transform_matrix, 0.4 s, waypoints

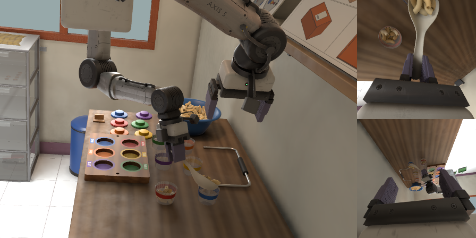R 255 -507 472, 2 31 -95, -100 7 0, 94. L 251 -169 180, 21 -31 -93, 32 -87 37, 18. Base. Camera -78 -1245 775, 26 88 -39, 96 -23 13
right matrix: -0.068 -0.997 0.019 0.255 -0.948 0.071 0.310 -0.507 -0.310 0.004 -0.951 0.472; gripper: 0.094
left matrix: 0.923 0.324 0.209 0.251 0.377 -0.871 -0.314 -0.169 0.080 0.368 -0.926 0.180; gripper: 0.018
base: 0.000 0.000 0.000

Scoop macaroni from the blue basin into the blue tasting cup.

right matrix: -0.077 -0.997 0.020 0.255 -0.952 0.080 0.297 -0.507 -0.298 0.004 -0.955 0.472
left matrix: 0.910 0.413 0.034 0.277 0.370 -0.771 -0.518 -0.140 -0.188 0.484 -0.855 0.188; gripper: 0.000
